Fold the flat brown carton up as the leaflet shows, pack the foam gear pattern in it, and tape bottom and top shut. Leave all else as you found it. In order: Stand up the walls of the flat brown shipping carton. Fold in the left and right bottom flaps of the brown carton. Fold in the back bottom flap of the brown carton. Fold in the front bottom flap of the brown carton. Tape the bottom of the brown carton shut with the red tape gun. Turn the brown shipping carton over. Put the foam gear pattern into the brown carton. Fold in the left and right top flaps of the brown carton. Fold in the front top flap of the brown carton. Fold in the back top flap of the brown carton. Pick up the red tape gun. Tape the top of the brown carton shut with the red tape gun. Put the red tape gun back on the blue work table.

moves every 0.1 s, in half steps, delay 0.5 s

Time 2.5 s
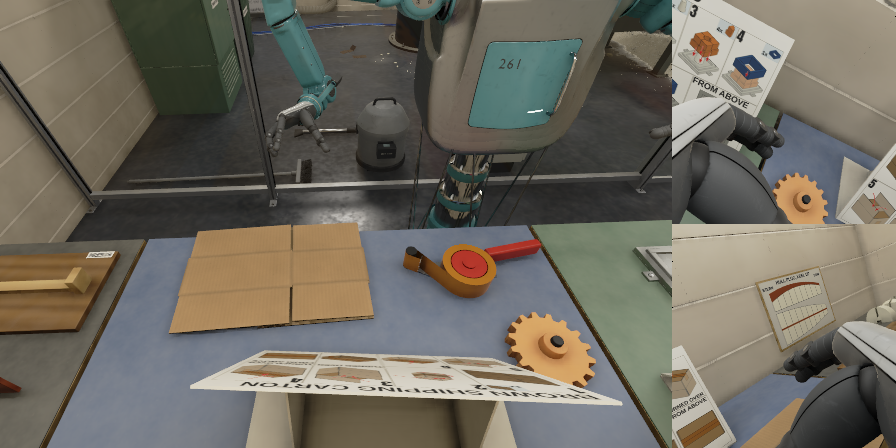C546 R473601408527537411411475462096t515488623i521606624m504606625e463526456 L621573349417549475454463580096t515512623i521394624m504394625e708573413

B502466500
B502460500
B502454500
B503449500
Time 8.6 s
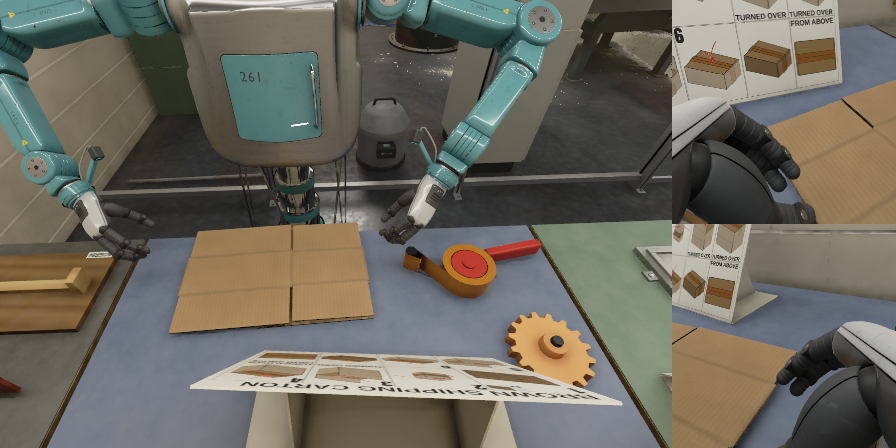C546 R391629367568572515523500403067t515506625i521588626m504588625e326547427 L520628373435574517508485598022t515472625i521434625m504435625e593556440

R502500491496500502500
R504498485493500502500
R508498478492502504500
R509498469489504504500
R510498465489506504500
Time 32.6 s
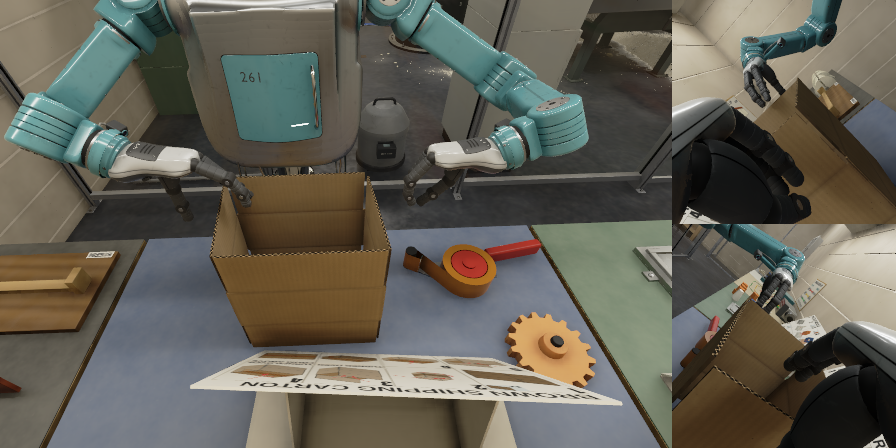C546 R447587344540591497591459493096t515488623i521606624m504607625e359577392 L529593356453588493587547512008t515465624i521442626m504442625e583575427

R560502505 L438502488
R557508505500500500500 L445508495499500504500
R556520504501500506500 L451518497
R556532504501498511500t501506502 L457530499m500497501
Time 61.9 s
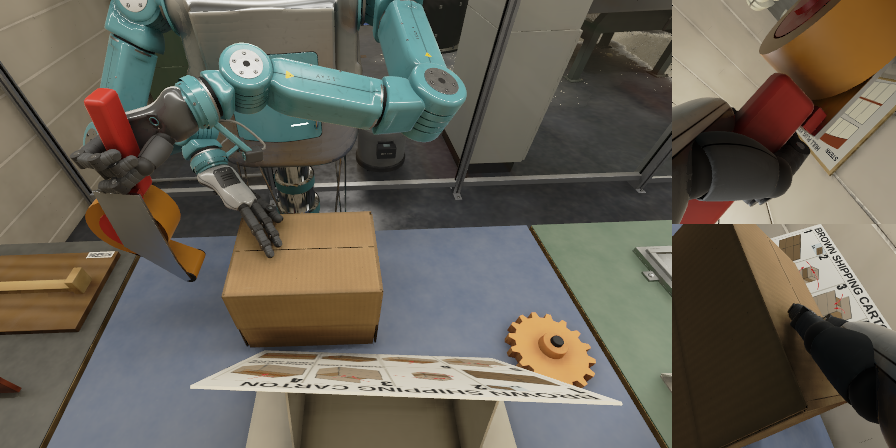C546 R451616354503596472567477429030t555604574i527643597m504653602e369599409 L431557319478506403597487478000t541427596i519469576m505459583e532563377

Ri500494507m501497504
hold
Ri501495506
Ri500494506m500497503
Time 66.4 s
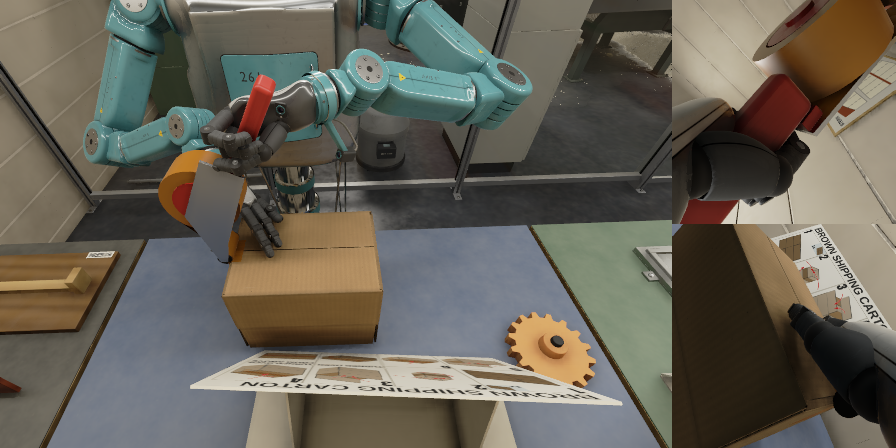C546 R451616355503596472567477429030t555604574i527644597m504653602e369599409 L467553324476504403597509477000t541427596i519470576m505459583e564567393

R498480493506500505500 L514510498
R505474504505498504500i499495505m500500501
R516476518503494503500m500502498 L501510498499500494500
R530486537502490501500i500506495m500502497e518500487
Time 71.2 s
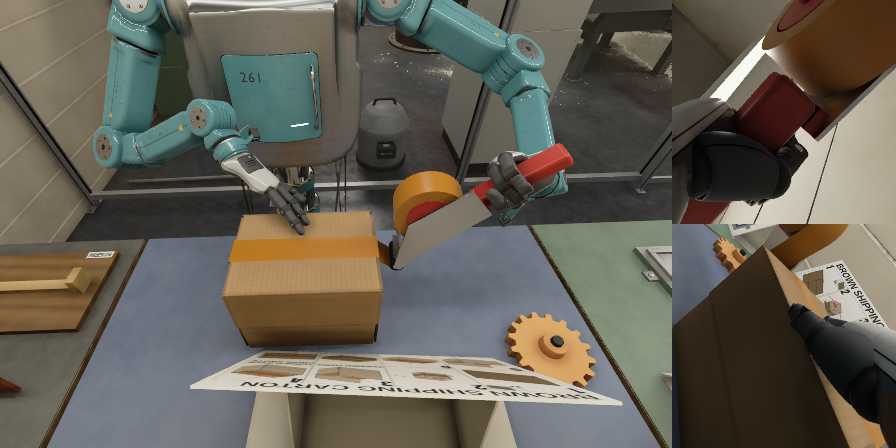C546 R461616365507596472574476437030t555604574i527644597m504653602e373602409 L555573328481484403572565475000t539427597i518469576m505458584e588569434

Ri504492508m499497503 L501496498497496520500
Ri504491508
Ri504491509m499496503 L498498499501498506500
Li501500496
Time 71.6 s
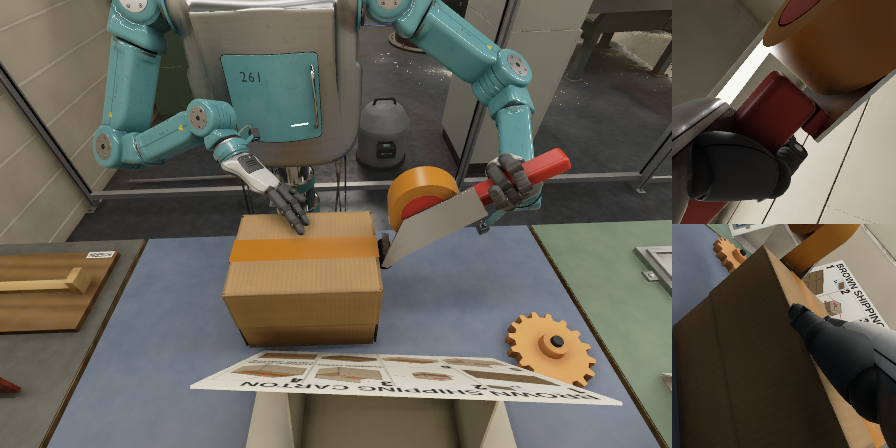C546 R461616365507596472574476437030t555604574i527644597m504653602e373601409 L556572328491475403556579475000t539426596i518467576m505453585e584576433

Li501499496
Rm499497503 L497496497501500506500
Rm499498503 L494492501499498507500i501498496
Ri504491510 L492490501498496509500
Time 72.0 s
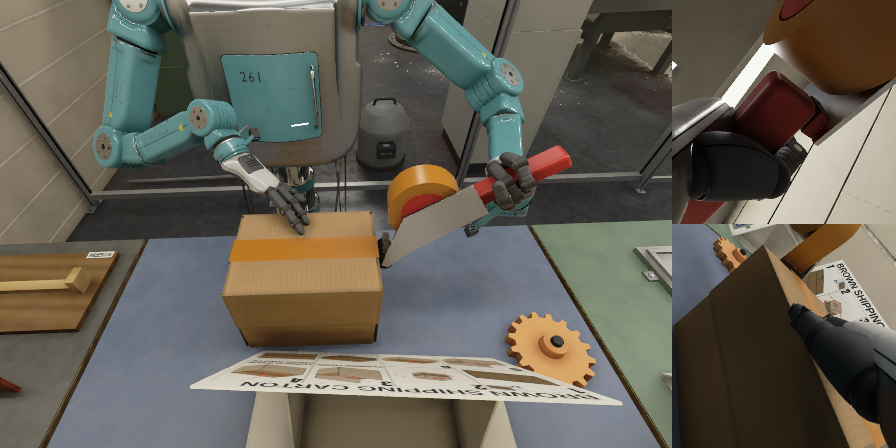C546 R461616365507596472574476437030t555604574i527643596m504653602e373602409 L556572328496472404549583474000t538426596i518466576m505451586e581581433

L492490501497496510500t498487486
Rm499496505 L496492499
Ri504492508
L498498499
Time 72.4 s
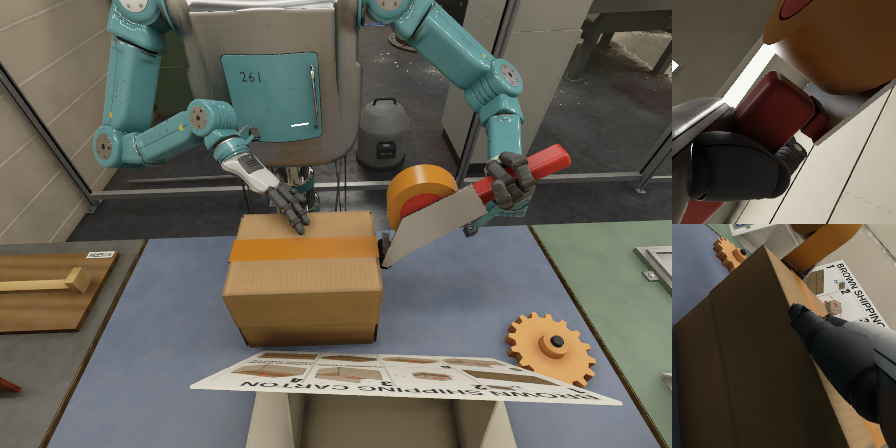C546 R461616365507596472574476437030t555604574i527643596m504653601e373601409 L556571328497471404548583473000t538426596i519466576m505451586e581581433

Li501499496
Ri503492508 Li501498496
Ri503491508 L494494498501498506500
Rm499497503 L484484497498498506500
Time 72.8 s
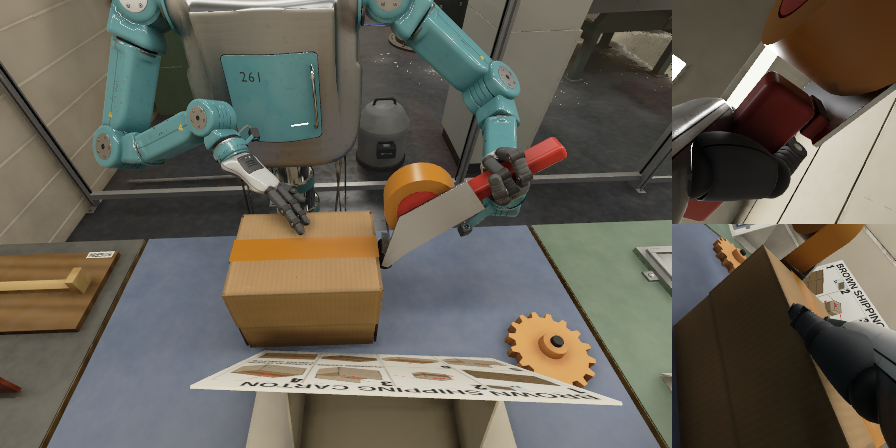C546 R461616365507596472574476437030t555604574i527644597m504653602e373601409 L555569328500469405546584472000t539426596i519465576m505450587e580582433

L484482497498498506500i501498496
hold
Ri503490509
hold
Ri503490510
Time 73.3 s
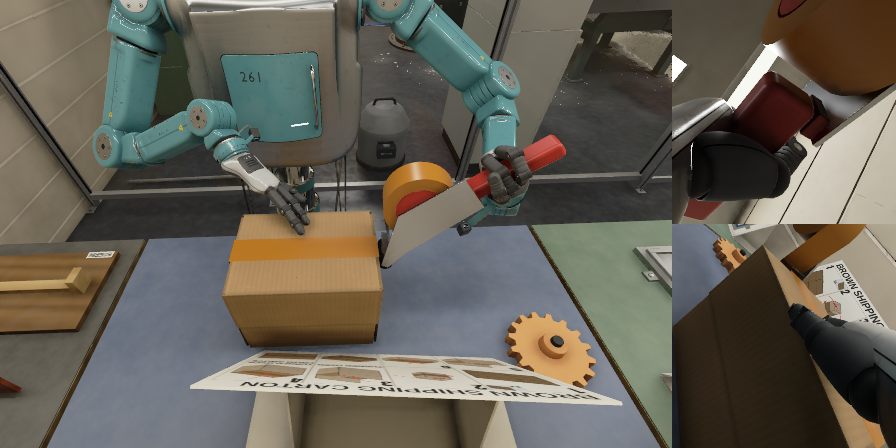C546 R461616365507596472574476437030t555604574i527643597m504653602e373601409 L554568328500468405546584472000t539426596i519464576m505450587e580582433

Ri503490510 L493494497499498507500
L484486497497498507500
L484486497498498506500
L491492498
hold
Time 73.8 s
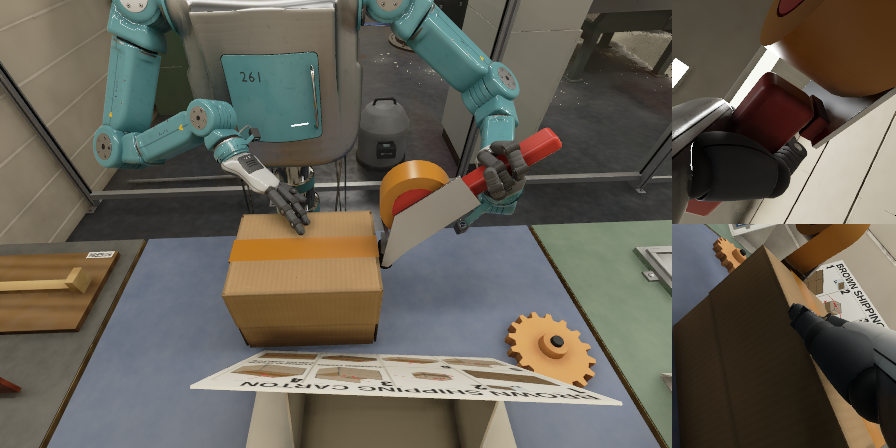C546 R461616365507596472574476437029t555604574i527643597m504653602e373602409 L552566328501467406547583471000t539426596i519463576m505450587e580583433

Rm500498503
hold
L494502498501498506500
L487508497500498503500t498487486
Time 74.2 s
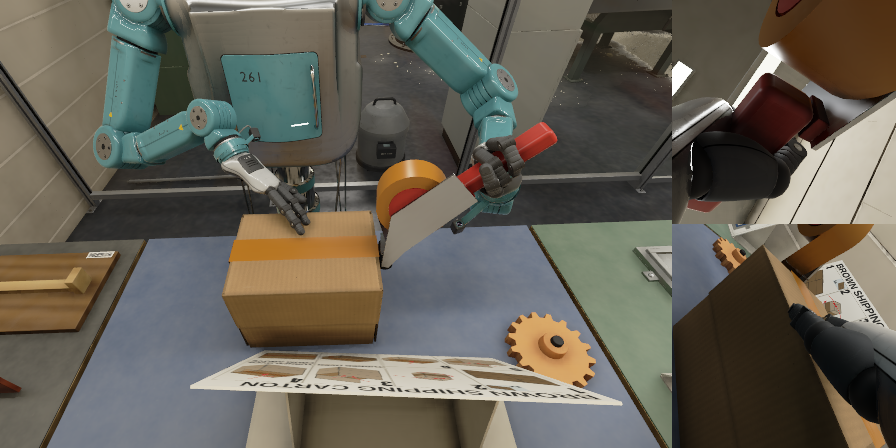C546 R461616365507596472574476437029t555604574i527643597m504653602e373602409 L550564328501465406547583469000t539426596i519463576m505449588e579583432

Ri502490510m500497503 L480516497501500498500
L477520497501500496500
L474522497503500493500
Ri503491509m501498501 L467528497504500488500
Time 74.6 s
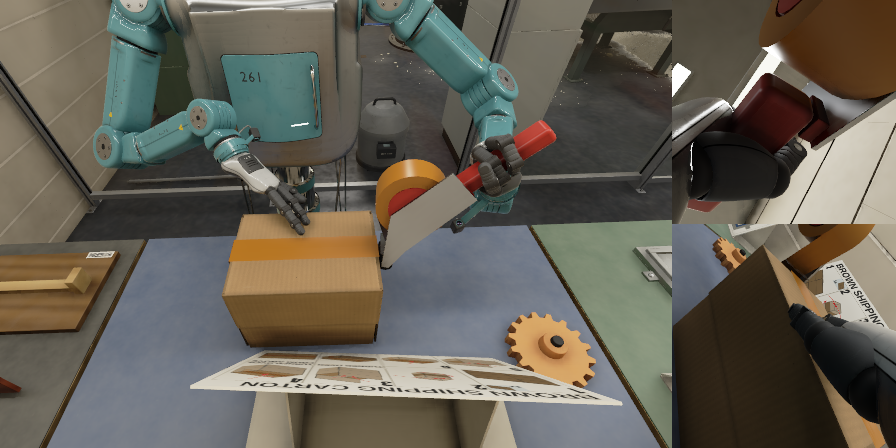C546 R461616365507596472574476437030t555604574i527643597m504653602e373602409 L550564328501465406548582469000t539426596i519463576m505449588e579583432

Ri505492509 L468526498505500484500
Ri505492509m502499501 L484510497505500484500
Ri505492509m502498503 L493506499507500485500e516478503
Rm502497503 L498506499510500485500
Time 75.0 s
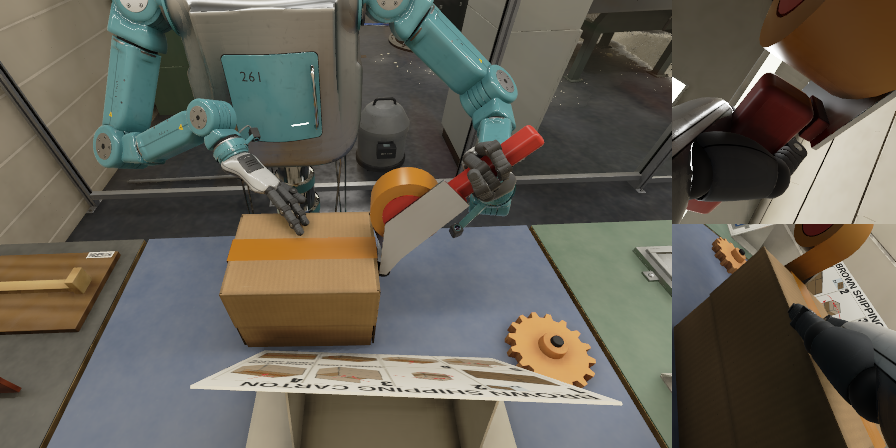C546 R461616365507596472573476436029t555604574i525642598m503652603e373601409 L547566328499464407553579469000t539426596i519463576m505450587e579584432

Rm501499502 L503502497508500486500
Ri506492507m501499501 L507496498506500489500
L518492499505500494500
Ri506493507m501499501 L533490501t497487487
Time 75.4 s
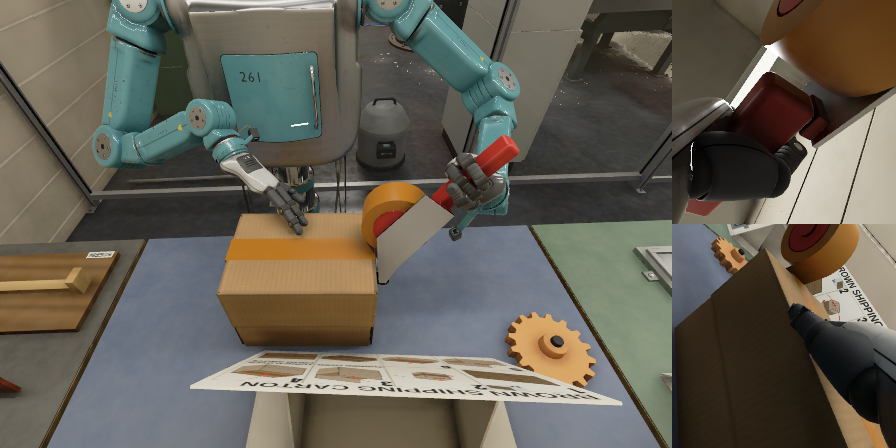C546 R461616365507596472573476436029t555604574i525643598m504653602e373602410 L542570328493467406564571471000t539426596i519463576m505450587e579582432

Rm501500500 L552482499503500505500t496487487
Ri506494505 L570470500502500510500
Ri506494505 L577462500502500514500
Ri506494505m501500500 L577462500502500517500
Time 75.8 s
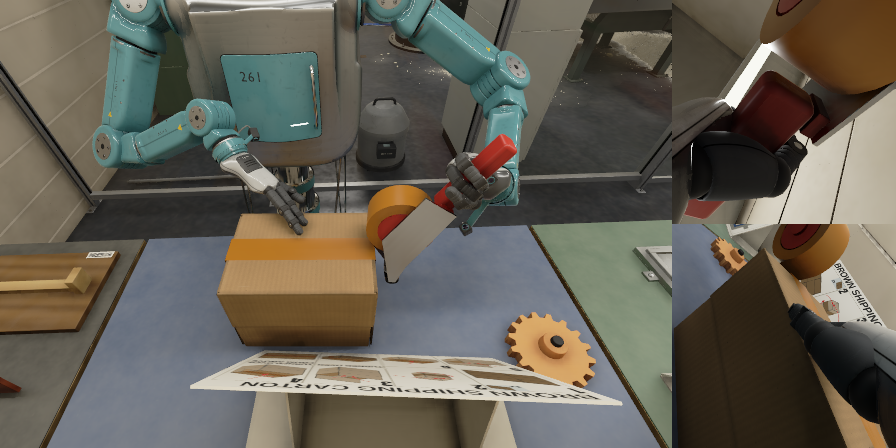C546 R461616365508596472573475436029t555604574i526642599m504652603e373601410 L542571328490472404572564474000t540426596i519463576m505451587e583577432

Ri507494504 L554472500502500514500
Ri507494504m501501499 L524488499
Ri507495503m500501499 L507496498501498506500
Ri507496501 L503500497
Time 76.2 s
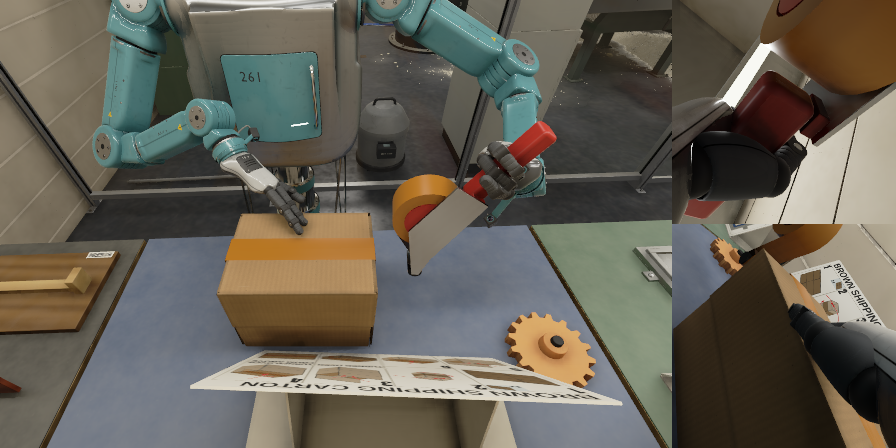C546 R461616365508596472573475436029t555604574i526642599m505653603e373601410 L554566328490473404570566474000t539426596i519463576m505451587e586572434

Ri507497500m499500500
Ri506496501
Ri506496502 Le492520507
Rm499498503 Le485536509
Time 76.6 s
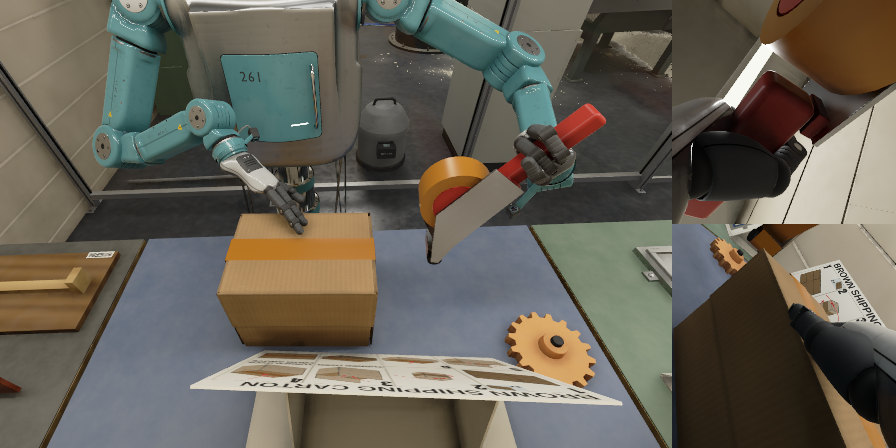C546 R461616365508596472573475436029t555604574i526642599m505653602e373601410 L563561329492473404566571474000t539426596i519463576m505451587e588568435

Ri505495504m499497504 Le481542511
Ri504495505m499497504 Le480542509
Ri503495506m499497503 Le475542508
Le472542506
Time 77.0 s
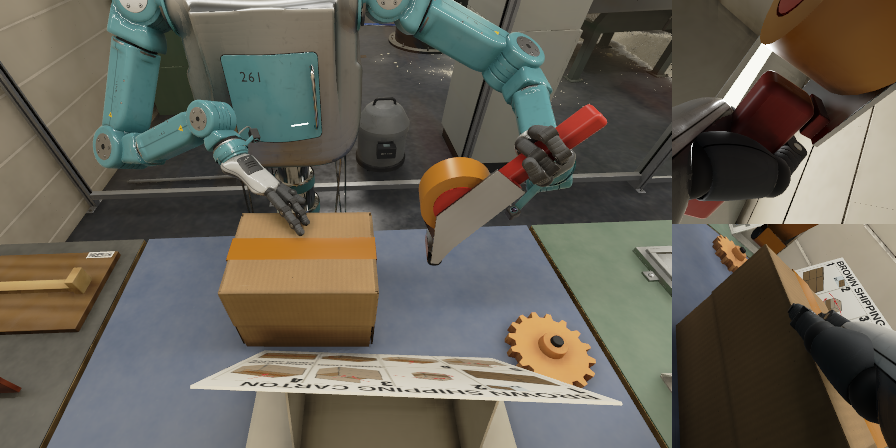C546 R461617365507596473573477436031t555604574i528644594m505655600e373602410 L563561328492472404565571474000t539426596i519463576m505451587e588569435

Ri503495507 Le472542503
Ri503495507m500495505 Le470542502
Rm500494506 Le468540498
Ri502494507 Le465538495
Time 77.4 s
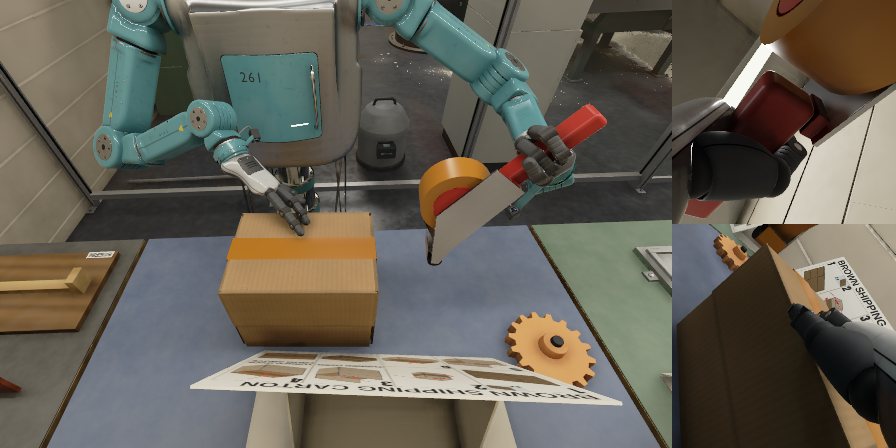C546 R461617365506596473573477436032t555604574i529644593m504656599e373602409 L563561328492472404565571474000t539426596i519463576m505451587e584577437

R499512502i502494507 L497516497516504503500e482522506
R499510502i502494507m501497504 L488544496537510504500
Ri502494508 L481570498559516506500
R499508502i502493508m501496505 L479590501576518507500
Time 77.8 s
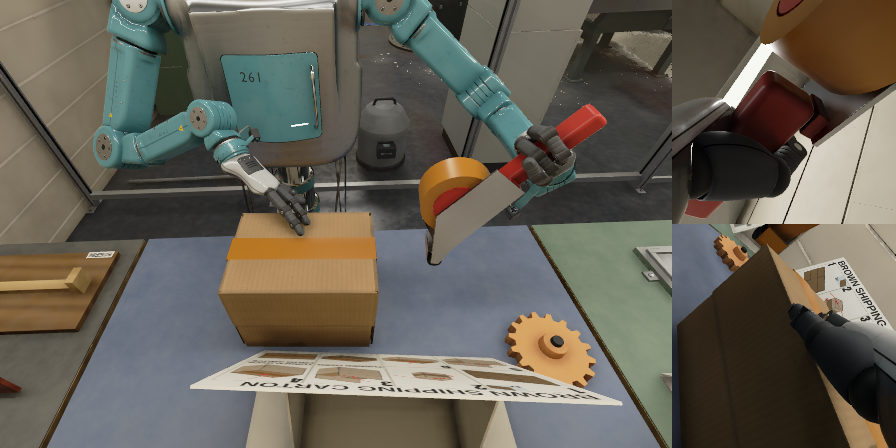C546 R461617365506596473574477436031t555604574i528645594m504655599e373602409 L563561328492472404565571474000t539426596i519463576m505451587e578586438

R497506500i502493508m501495506 L482600509583512508500
R498504499 L491604518584506511500
R498504499i501493507m501496505 L499600527582498512500
R499504502i501494506 L507596536581490511500
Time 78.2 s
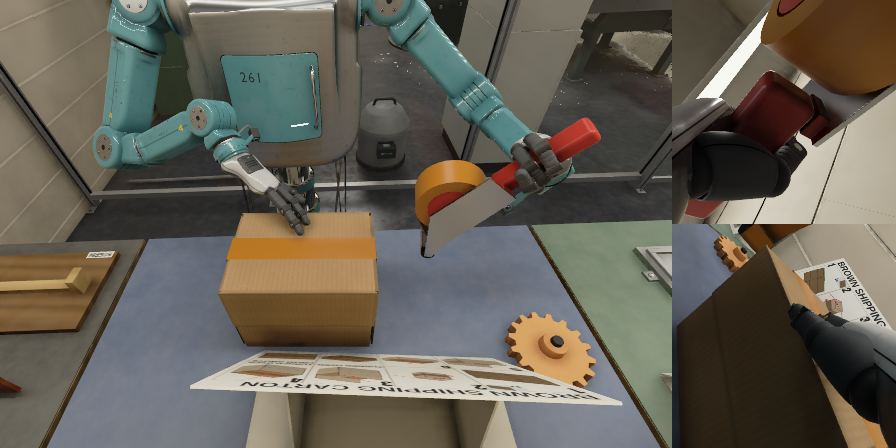C546 R461616365506596473574477436031t555604574i528644595m504654600e373602409 L561568328488489401564575484000t539426596i519463576m505451587e575590440

R499502502m501497503 L515586545578482511500
R497502500i500496505m501497503 L524572553575474509500
R497502500i500496504 L523548544559476506500
Rm501499501 L516524528533484503500
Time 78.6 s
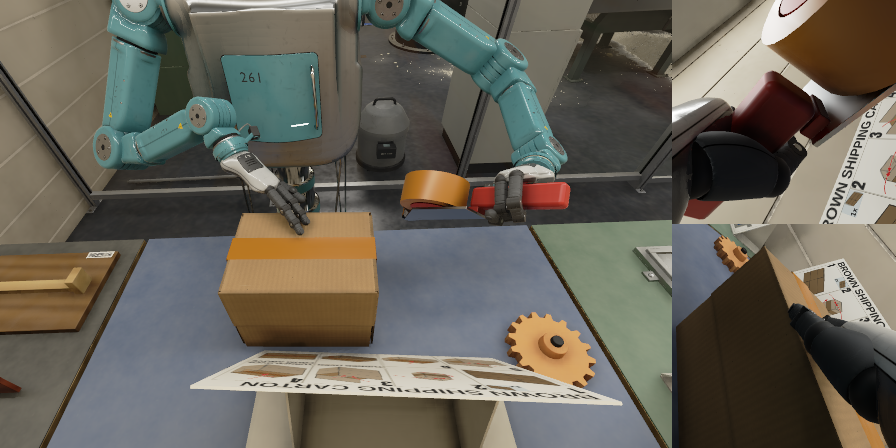C546 R461615365506596473574478436029t555604574i528643598m504652603e374601409 L558592331480545413559577526000t539426596i519463576m505451587e586575446

Ri500497502 L509506515516490503500
Ri499498503m501500500 L506502512512494502500
R497504500i499499502m500501499 L507500511510494503500
Rm500501499 L507502511510494503500
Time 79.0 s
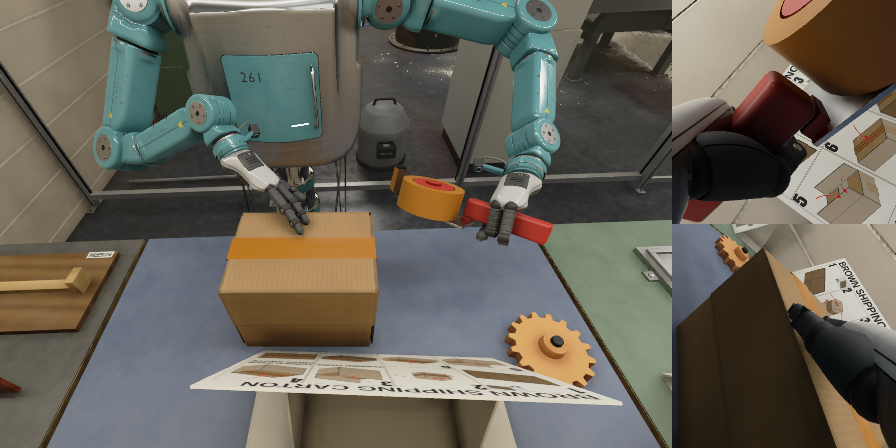C546 R461615365505596474574479436028t555604574i528641600m505651605e374601408 L562612342487583446547553570000t538426596i519463576m505451586e593555447

Ri499499501m500501499 L505504509510494503500
R498502499m500501499 L505502507509494502500
Rm500501498 L507502508509492502500
L505504509510494503500
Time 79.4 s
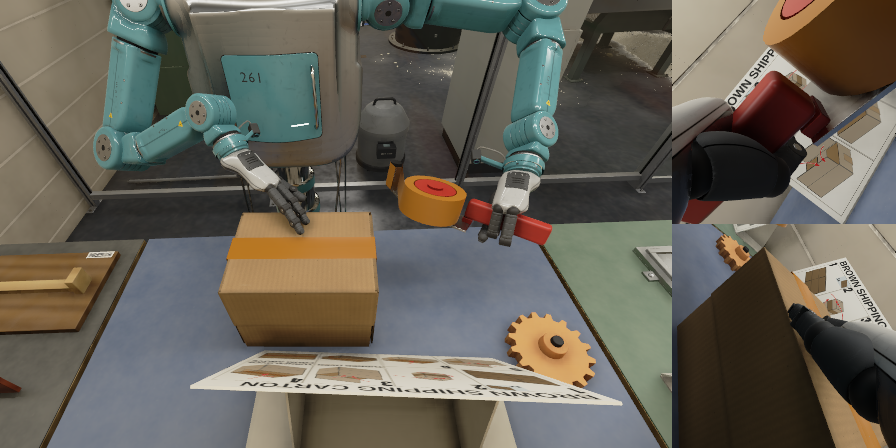C546 R461615365504596474574479436028t555604574i528642599m505651604e375601407 L565614345490589455541544580000t538426596i519463575m505451586e595548446

Re499502494 L504508511513494503500e500496500
Ri499500499 L505502507510494503500
R498502499i499500499 L506506512513494503500
R498498499i500500499 L513504528522482502500
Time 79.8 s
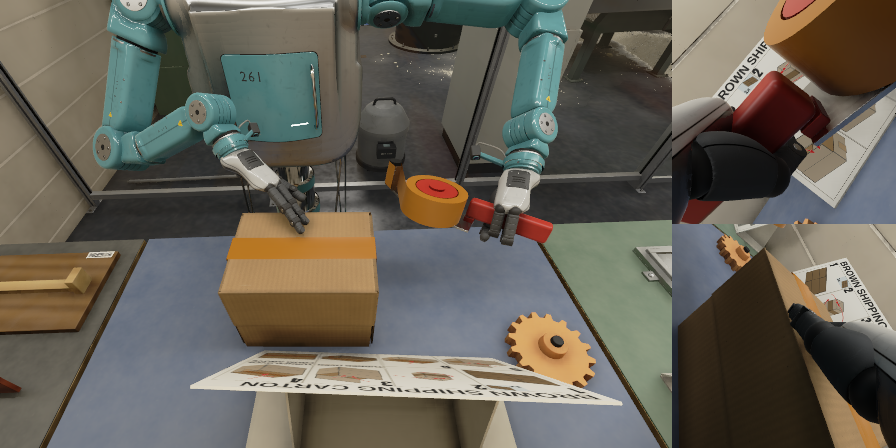C546 R461614365504597474574480436028t555604574i527641600m505653603e375601407 L566615348492591460537540584000t538426596i519463575m505451586e595545446

R497498500i500501498 L531518548534464499500
R498496499i500501497 L547524556535450498500e490548554
R498494499i500501496 L551528561532446495500e486558553
R500494500i500502495 L552530560525444492500e485550544
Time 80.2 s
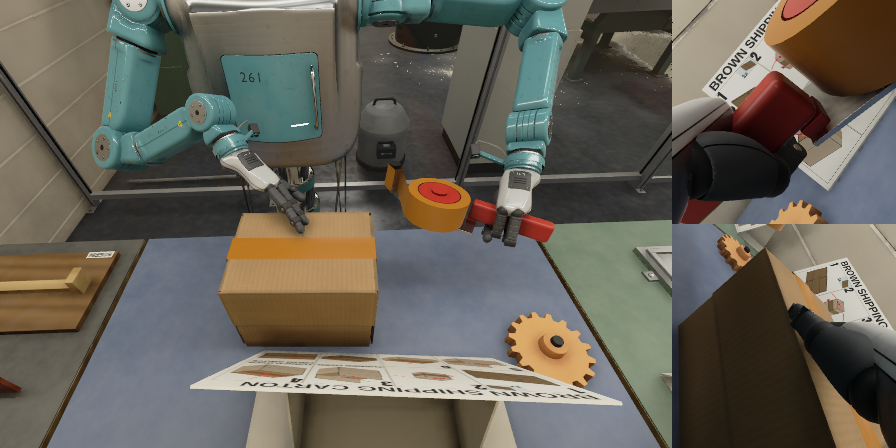C546 R461614365504597474575480436029t555604574i526642599m505653602e374601407 L568617350494594466533534588000t538426597i519463575m505452586e595544447

R500494500i500503495 L556530558517444488500e485538534
R500494500i500502498 L548544546510452488500
R500494500 L535564533506466489500
R500492500i500499502 L521580519502480494500
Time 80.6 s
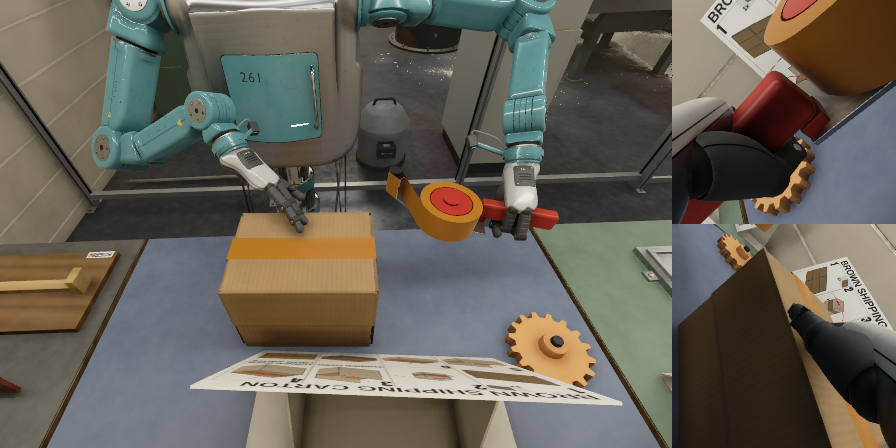C546 R461614365504597475575481436028t555604574i526641601m505653602e375600406 L576622361503599487507512599000t538426596i519464575m505452585e594549455

R499490502500498500500i500500501 L509590508
R496486502 L500580500
R492482501500496500500 L497560500
R492480501 L497542500
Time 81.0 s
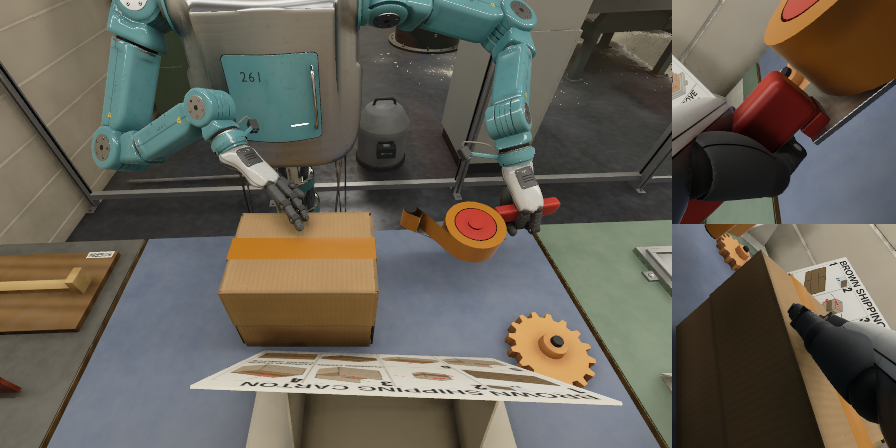C546 R460612365503597475574481436030t555604574i527644596m505653602e375600405 L588631373514599502470502595000t538426596i519464575m505452585e591559462

R492482501500496500500 L498530499
R496488502 L498518499
hold
hold
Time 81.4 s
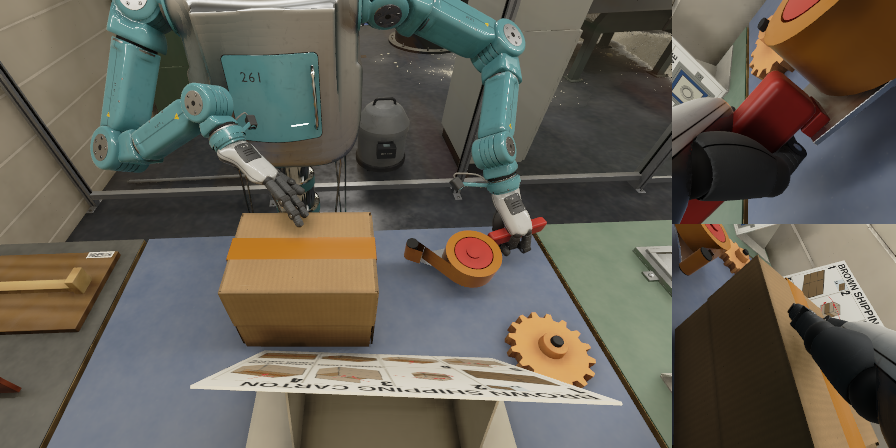C546 R460610366504597475575481437030t555604574i527644597m505653602e375599404 L590648374517598504465502594000t538426597i519464575m505452585e588569460

hold
L500496500497500503500
R494500498500498500500 L500498500497500500500t498491490i501499497m500500499
R474500487500492497500 Lt500497497i500500499m500500499
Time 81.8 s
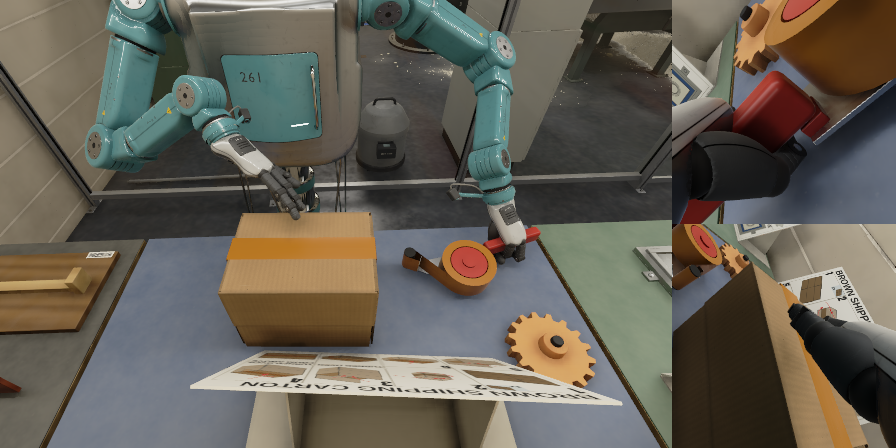C546 R459607366504597475577481439030t555604574i526644597m505653602e374598403 L590655374517598504465502594000t538426597i519464575m505452585e585575460

R455498476499486494500 L497494500t500501500i500499501m500499500
R438498468501480493500 L498490499i500498501
R429498461501476493500 L498490499t500501499i500497501m500498501
R426498458499476492500 L500490500i501497501
R426498461499476492500 L500490500t498522514i502492523m500491518
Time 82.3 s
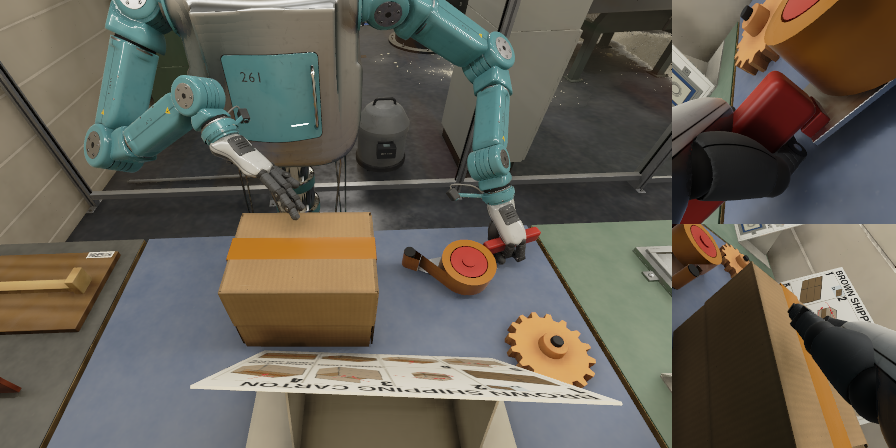C546 R458607365505597475578481440030t555604574i526644597m505653602e374598403 L590655375518598504465503594000t538426597i519464575m505452585e585575460

R434498465499480494500 L500492500t487547524i503473543m499476533
R445498469499484494500 L500492500t481563522i503449543m499470533
R462502477501488496500 L499494502t480553512i500442522m499472519
R471506485501492498500 L501500506t481542503i497460504m500486506
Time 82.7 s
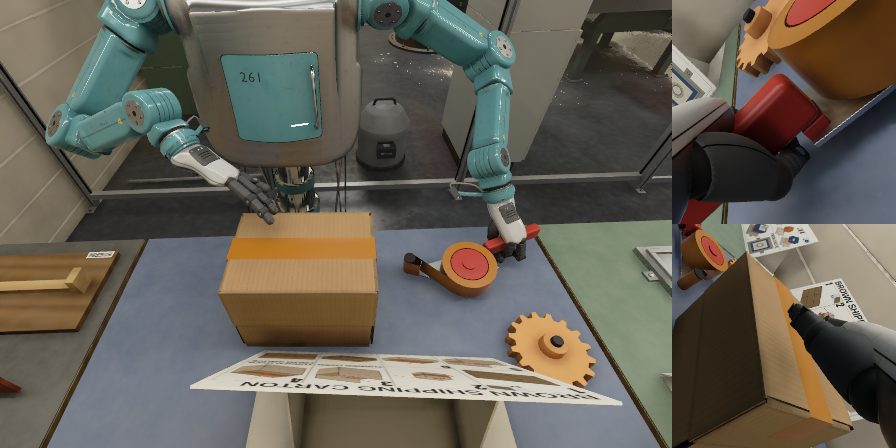C546 R445606358513596476585477453030t555604574i526644597m505653602e356589406 L590653374518598504465503594000t539429598i519464578m505450586e585575461

R479508488500492500500 L501504506t487530498i499493500m500492503
R483506489500494500500 L502502504t488521496i500508501m500496502
R482506491500494500500 L499498502t498500500i501510501
R480506489500494500500 L500494500t504487502m500498500
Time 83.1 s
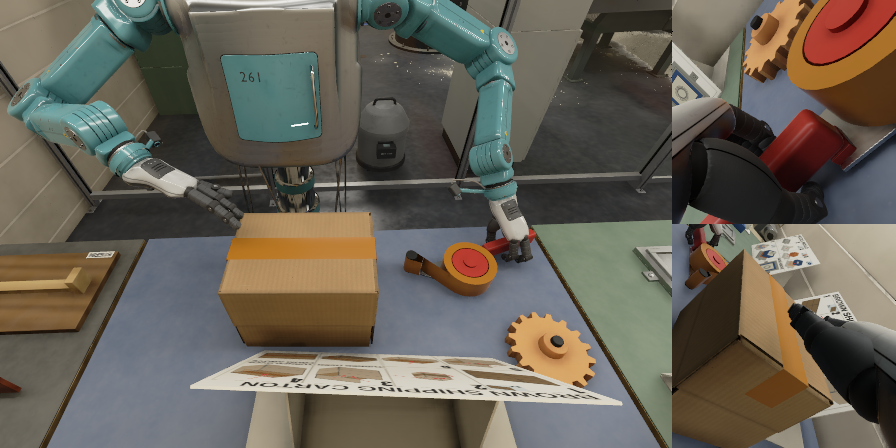C546 R432606351521595478590472465030t555604574i526644597m505653602e343578410 L589650374517599502465504594033t526474621i522427624m504425621e586573461

R485504490 L500496500t507484503m500499500
R488502493500496500500 L500498500
hold
hold
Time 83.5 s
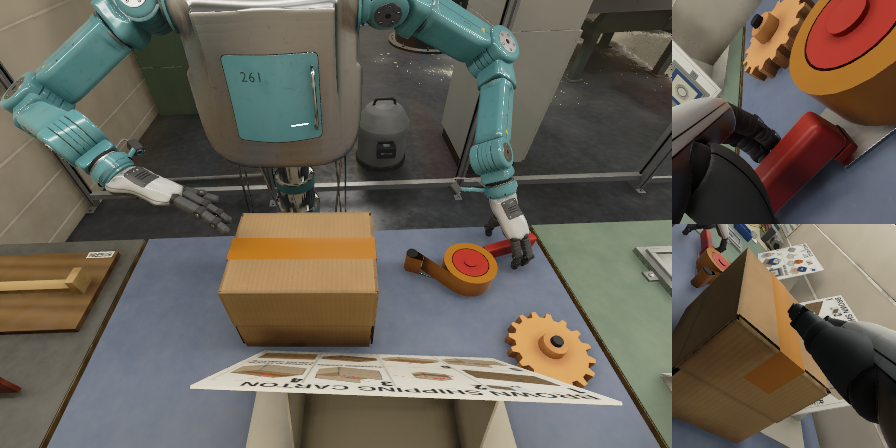C546 R427607348523595479591472470030t555604574i526644597m505653602e341575411 L590650374517599503465503594085t509511621i521409625m504414625e586572461

Lt500499500
hold
hold
hold
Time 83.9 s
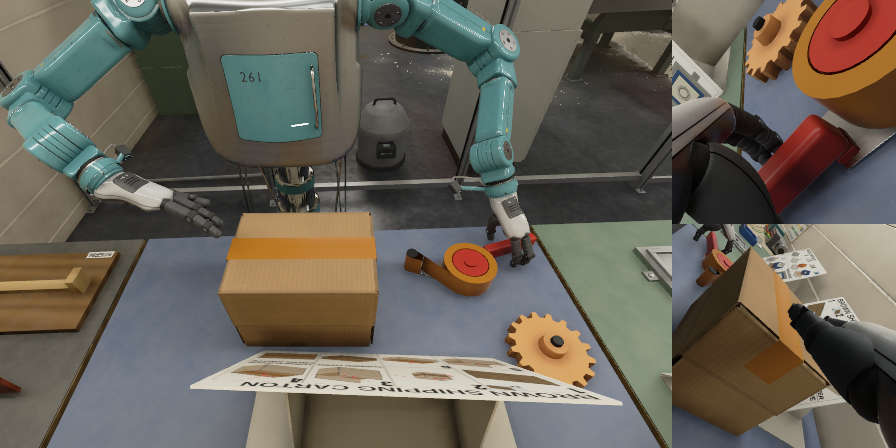C546 R424608346523595480592472473030t555604574i526644597m505653602e340574411 L589649374517599503465503594069t515496624i521412625m504412625e586572461

L499498502
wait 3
Rt501500500
Rt513490505i499494506m500497503
Rt523464523i497482517m499486513
Rt512435540i496473522m499472519
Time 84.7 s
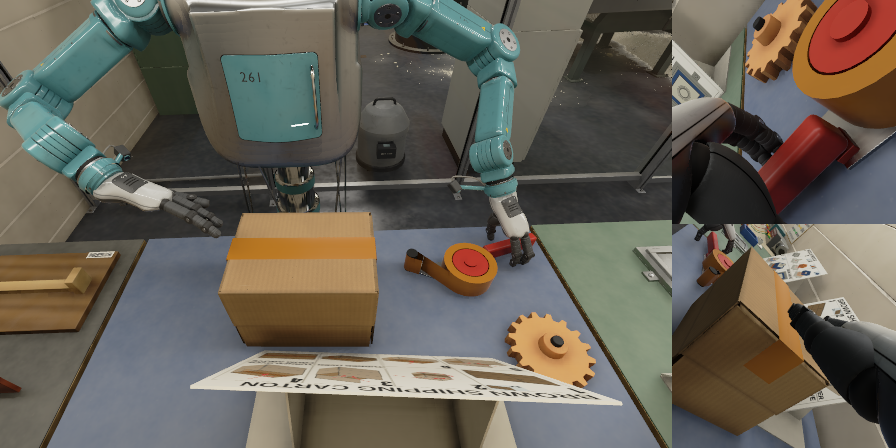C546 R424608346523595480592472473030t555604574i526644597m505653602e340574411 L589649375517599503465503594067t515494624i521412625m504412625e586572461

Rt476413545i496473518m499468517
Rt445416530i497480511m500467511
Rt449448512i499487506m500480505
Rt470470499m500489503
hold
Rt492493498
